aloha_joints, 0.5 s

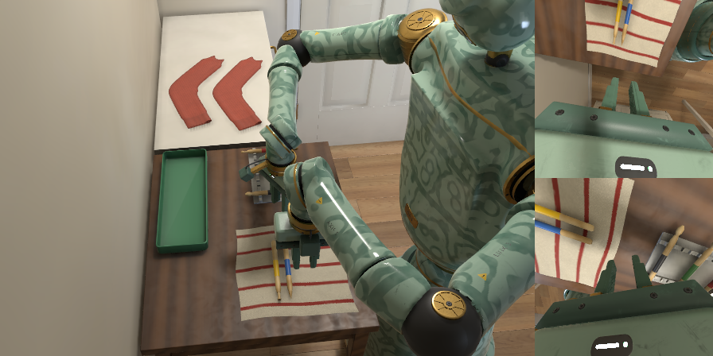R joints 75 42 -88 115 100 -102 82, 406 -159 67, -1 0 -100, 41 -91 -1, 29. L joints 101 33 -94 113 124 -104 13, 429 109 203, 0 -1 -100, -99 15 0, 20. Torso joints 314. Base. Camera 617 651 1006, -15 -68 -71, -97 23 -1
[1.765, 0.584, -1.639, 1.971, 2.170, -1.817, 0.230, 0.18, 1.301, 0.727, -1.543, 2.005, 1.752, -1.782, 1.428, 0.27, 0.314, 0.000, 0.000, 0.000]

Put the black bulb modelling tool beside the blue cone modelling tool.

[1.765, 0.584, -1.639, 1.971, 2.170, -1.817, 0.230, 0.18, 1.289, 0.899, -1.542, 2.068, 1.731, -1.725, 1.673, 0.31, 0.314, 0.000, 0.000, 0.000]
